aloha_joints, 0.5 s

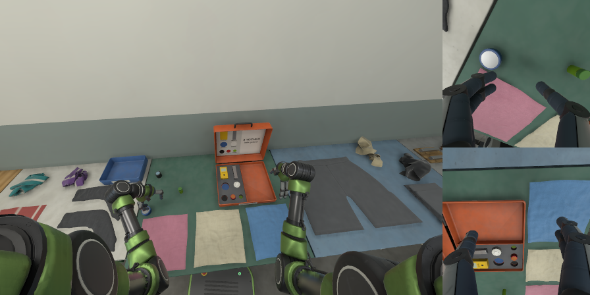R joints 12 2 119 15 -84 160, 508 -280 184, 0 0 -100, -98 -21 0, 126, tips 0 -75 146, 12 74 147, -12 74 147. L joints 38 -2 108 42 -100 102, 416 388 95, 1 -1 -100, 64 -77 1, 66, tips 0 42 145, 12 -40 146, -12 -41 146. Torso joints 716. Base. Camera 112 3 900, 67 3 -74, 4 -100 0
[0.661, -0.039, 1.882, 0.725, -1.752, 1.772, 0.52, 0.000, 0.042, 0.145, 0.012, -0.040, 0.146, -0.012, -0.041, 0.146, 0.204, 0.036, 2.073, 0.262, -1.459, 2.790, 1.00, 0.000, -0.075, 0.146, 0.012, 0.074, 0.147, -0.012, 0.074, 0.147, 0.716, 0.000, 0.000, 0.000]

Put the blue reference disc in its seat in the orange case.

[0.824, 0.008, 1.732, 0.718, -1.743, 1.627, 0.53, 0.000, 0.042, 0.145, 0.012, -0.041, 0.146, -0.012, -0.042, 0.146, 0.204, 0.036, 2.073, 0.262, -1.458, 2.790, 1.00, 0.000, -0.075, 0.146, 0.012, 0.074, 0.147, -0.012, 0.074, 0.147, 0.716, 0.000, 0.000, 0.000]
